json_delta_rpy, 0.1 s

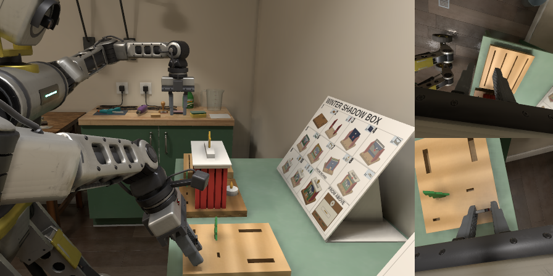R 414 -244 43, 49 -3 -87, -7 -100 0, 26. L 414 336 189, 0 0 -100, 100 -6 0, 34. Base. Camera 359 -724 409, 14 95 -29, 99 -14 2

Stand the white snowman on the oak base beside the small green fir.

{"right": {"position": {"x": -2.7, "y": 13.4, "z": 12.6}, "grip": 0.00}}
